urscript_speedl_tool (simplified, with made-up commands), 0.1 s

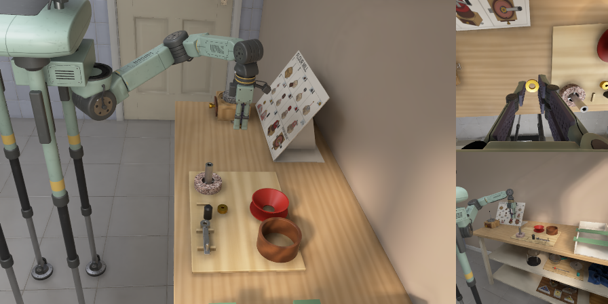R 99 696 1195, 0 100 0, 4 0 -100, 23. Base. Camera 1710, 5 57 82, 100 -8 0

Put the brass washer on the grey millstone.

speedl(in_tool([0.013, -0.230, -0.063, -0.06, 0.05, -0.27]), a=5)
rq_move(254)
set_base([0.000, 0.000, 0.00])
